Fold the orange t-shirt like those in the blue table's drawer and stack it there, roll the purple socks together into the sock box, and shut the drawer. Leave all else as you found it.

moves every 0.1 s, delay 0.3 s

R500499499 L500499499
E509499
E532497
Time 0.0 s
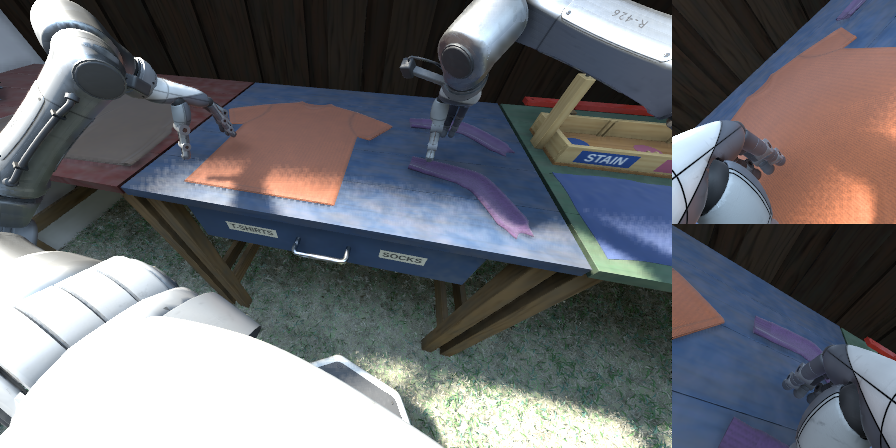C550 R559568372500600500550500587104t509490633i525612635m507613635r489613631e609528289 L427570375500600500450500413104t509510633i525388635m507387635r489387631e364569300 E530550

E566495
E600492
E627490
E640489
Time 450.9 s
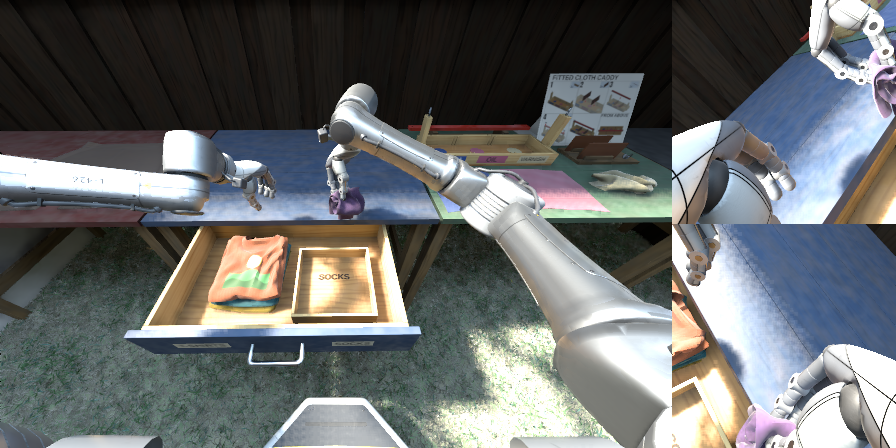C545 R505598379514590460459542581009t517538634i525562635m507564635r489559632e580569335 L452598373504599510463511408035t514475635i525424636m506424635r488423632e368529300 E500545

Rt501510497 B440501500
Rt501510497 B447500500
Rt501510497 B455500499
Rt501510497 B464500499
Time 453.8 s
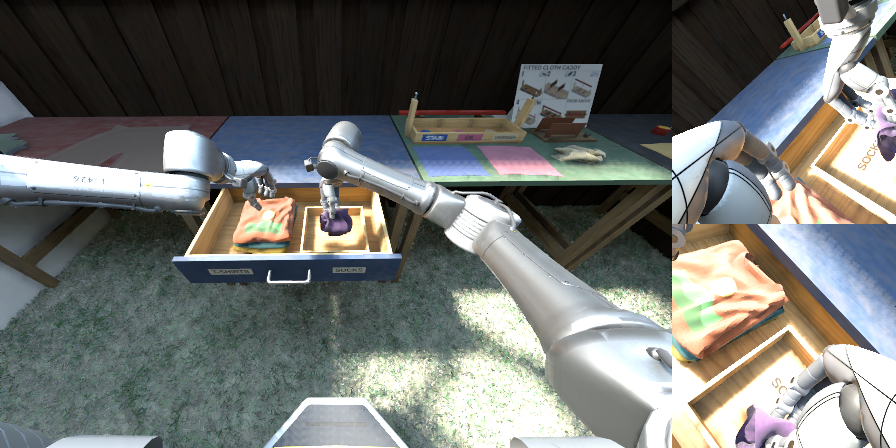C545 R498617379508590458471542586009t517538634i525562635m507564635r489559632e574581329 L452598373504599510464511407035t514475635i525424636m506424635r488423632e368529297 E500545

R500518500t501510497
R500517501t501510497
R500516501500501500500t501510497
R500513502t501510497
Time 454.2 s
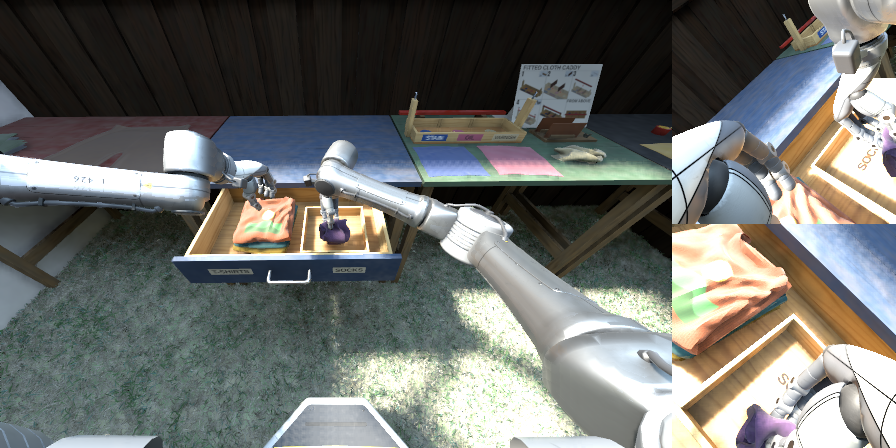C545 R497629379506590458476542587009t517538634i525562635m507564635r489559632e573587327 L452598373504599510464511407035t514475635i525424636m506424635r488423632e368529297 E500545

R500510504t501510497
R500509505t501510497
R500509504t501510497
R499509505t501510497
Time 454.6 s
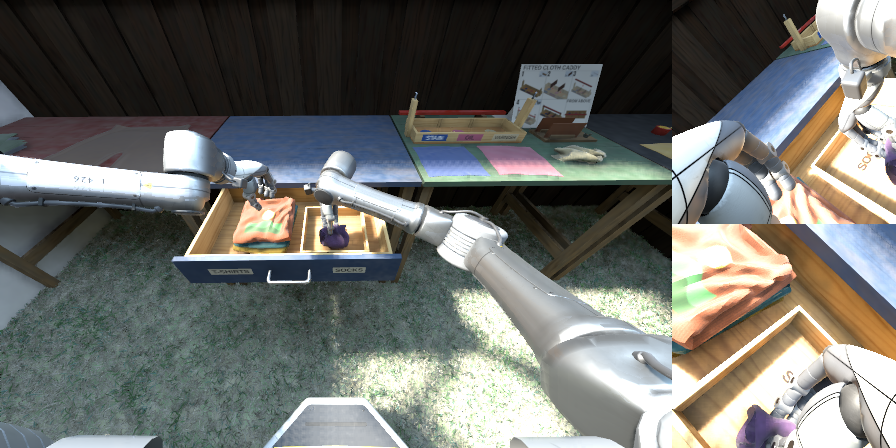C545 R497636380506590457476543587009t517538634i525562635m507564635r489559632e572590326 L452598373504599510464511407035t514475635i525424636m506424635r488423632e368529297 E500545

R499508505t501510497
R499508506t501510497
R499508506t501510497
R499507505t501510497
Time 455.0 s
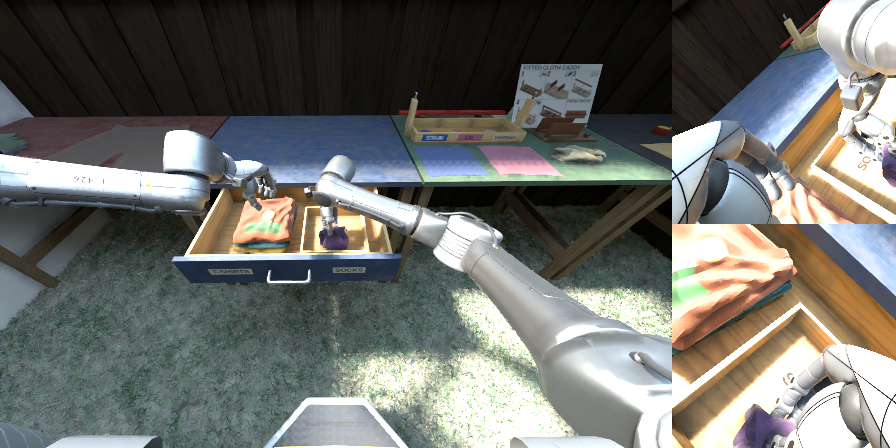C545 R496640382505590457476543587009t517538634i525562635m507564635r489559632e570591326 L452598373504599510464511407035t514475635i525424636m506424635r488423632e368529297 E500545

R499507505t501510497
R500507506t501510497
R500507506t501510497
R500506504t501510497
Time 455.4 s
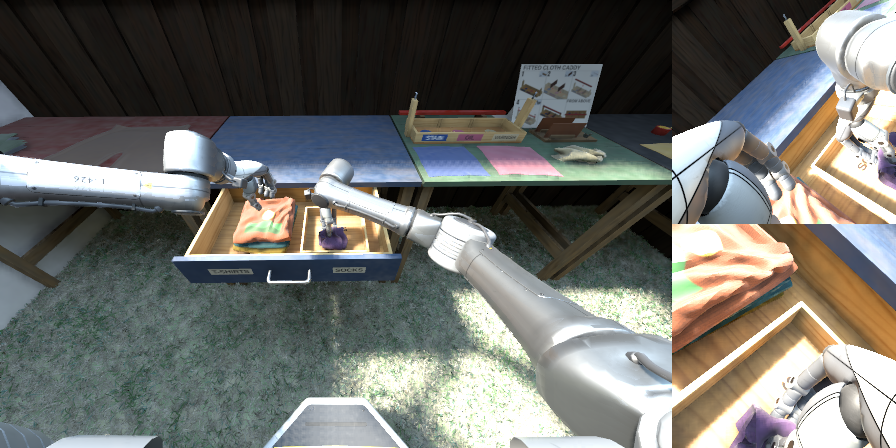C545 R495644385506590457477543587009t517538634i525562635m507564635r489559632e567591326 L452598373504599510464511407035t514475635i525424636m506424635r488423632e368529297 E500545

R499505502t501510497
R500504502t501510497
R500503501t501510497
R501502501t501510497
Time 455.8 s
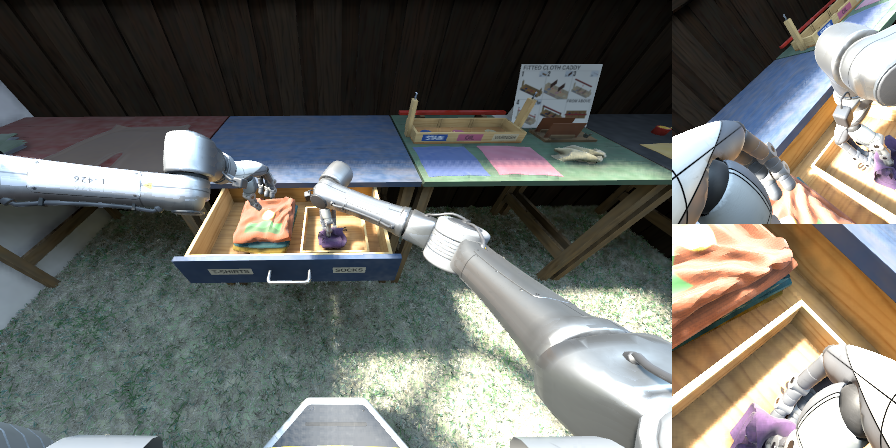C545 R495647387505590457476543587009t517538634i525562635m507564635r489559632e565591326 L452598373504599510464511407035t514475635i525424636m506424635r488423632e368529297 E500545

Rt501510497
Rt501510497
Rt501510497
Rt501510497
